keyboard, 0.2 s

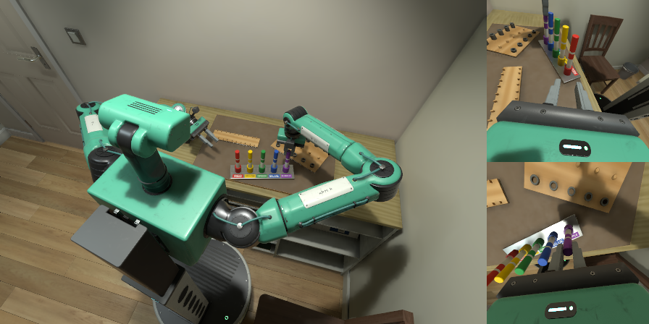R 187 883 708, 1 100 1, 96 -1 -26, 18. L -152 909 792, 74 44 -51, -56 0 -83, 30. Base. Camera 1044, -1 80 60, 100 1 0

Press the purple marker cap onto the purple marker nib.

R> x17
